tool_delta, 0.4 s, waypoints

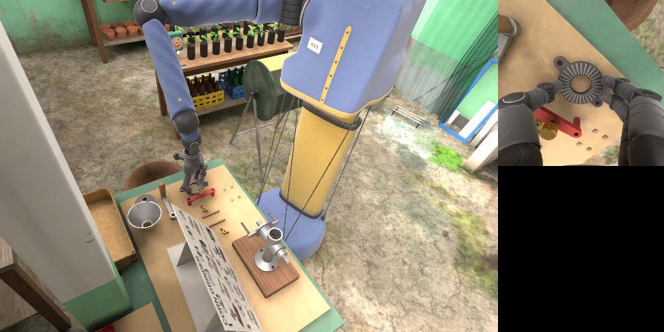R -145 1066 899, 0 100 2, 37 -2 93, 68, tips 0 -45 176, 15 46 178, -15 46 178. Base. Camera 1964, 7 72 69, 100 -9 0

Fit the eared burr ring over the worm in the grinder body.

R501502506499500500507t500495501i500502500m500502500 B500500500
